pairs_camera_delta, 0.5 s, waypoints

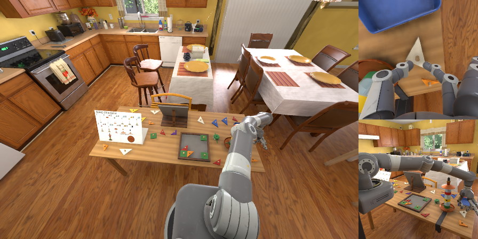R 631 200 1073, -1 76 65, 90 29 -32, 23, tips 0 -24 176, 30 125 157, 0 22 179, -30 125 157. Base. Camera 997, 0 -66 -75

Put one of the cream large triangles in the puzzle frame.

position x=+0 y=+13 z=+15 rotation rx=+0.1 ry=+0.0 rz=-0.1 grip=-2 thumb thumb_x=+0 thumb_y=+2 thumb_z=+0 index index_x=+0 index_y=+0 index_z=+0 middle middle_x=+0 middle_y=-2 middle_z=-1
